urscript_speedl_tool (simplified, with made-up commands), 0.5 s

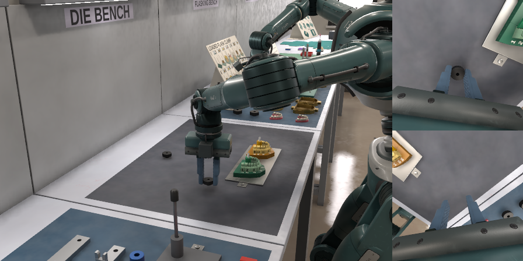R 210 379 1390, 0 100 0, -61 0 79, 36. L 28 467 966, 0 100 0, 98 0 -22, 26. Base. Camera 1355, 0 33 95, 100 1 0

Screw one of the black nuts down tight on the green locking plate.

right: speedl(in_tool([0.000, 0.000, 0.000, 0.00, 0.00, 0.00]), a=5)
right: rq_move(172)
left: speedl(in_tool([0.190, 0.144, -0.115, -0.01, 0.00, 0.44]), a=5)
left: rq_move(255)
set_base([0.000, 0.000, 0.000])
